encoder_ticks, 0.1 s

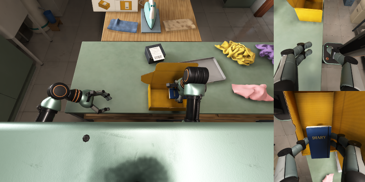R joints -8 -6 125 -6 -109 -3, 379 -221 970, 12 0 -99, 99 -1 12, 54, tips 0 -36 145, 12 35 146, -12 36 146. L joints -20 27 120 69 -85 15, 315 159 977, 1 -71 -70, -100 -2 0, 40, tips 0 29 146, 12 -28 147, -12 -28 147. Torso joints 861. Base. Head 0 66. Camera 111 1 1599, 41 0 -91, 0 -100 0
1955,1983,3465,1980,804,2016,54,0,-36,145,12,35,146,-12,36,146,1820,2357,3411,2837,1083,2218,40,0,29,146,12,-28,147,-12,-28,147,861,0,0,2048,2049,2798

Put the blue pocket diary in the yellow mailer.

1954,1991,3465,1990,803,2022,40,0,-16,140,12,20,143,-12,20,143,1820,2351,3414,2830,1079,2220,40,0,30,145,12,-28,147,-12,-28,146,861,0,45,2048,2051,2798
